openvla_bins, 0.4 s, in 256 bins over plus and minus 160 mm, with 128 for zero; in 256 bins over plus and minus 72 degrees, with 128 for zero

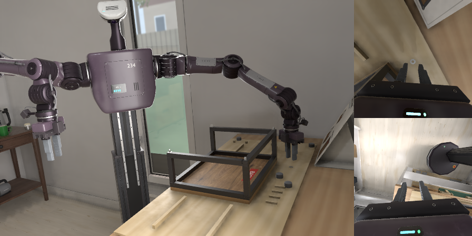R -413 124 1005, 9 97 20, 21 -22 95, 34. L 523 176 1365, 9 97 21, 37 16 -91, 28. Base. Camera 564, -9 -97 -21

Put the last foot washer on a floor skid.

128 128 128 128 128 128 78 128 133 129 128 128 128 66 128 128 128
